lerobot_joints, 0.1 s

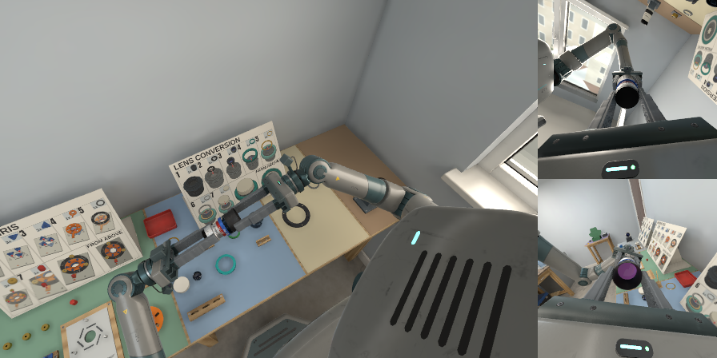R joints 28 37 -40 125 -86 51 -13, 453 19 328, -1 97 -26, 89 -11 -44, 62. L joints 2 16 1 106 -60 82 -38, 453 94 309, 0 -97 26, 82 -14 -56, 50. Torso joints 923. Base. Camera 123 120 1004, 49 -30 -82, -49 -87 3
{"right_j1.pos": 28.1, "right_j2.pos": 37.1, "right_j3.pos": -40.1, "right_j4.pos": 124.6, "right_j5.pos": -86.1, "right_j6.pos": 51.1, "right_j7.pos": -12.8, "right_grip.pos": 48, "left_j1.pos": 2.4, "left_j2.pos": 15.6, "left_j3.pos": 1.0, "left_j4.pos": 106.4, "left_j5.pos": -60.4, "left_j6.pos": 81.7, "left_j7.pos": -38.0, "left_grip.pos": 39, "t1.pos": 922.6, "forward.pos": 0.0, "left.pos": 0.0, "turn_left.pos": 0.0}

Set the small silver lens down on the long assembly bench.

{"right_j1.pos": 28.5, "right_j2.pos": 37.6, "right_j3.pos": -40.8, "right_j4.pos": 124.8, "right_j5.pos": -86.4, "right_j6.pos": 50.1, "right_j7.pos": 11.0, "right_grip.pos": 40, "left_j1.pos": 2.7, "left_j2.pos": 10.4, "left_j3.pos": 6.1, "left_j4.pos": 106.6, "left_j5.pos": -64.4, "left_j6.pos": 87.5, "left_j7.pos": -68.3, "left_grip.pos": 31, "t1.pos": 922.5, "forward.pos": 0.0, "left.pos": 0.0, "turn_left.pos": 0.0}
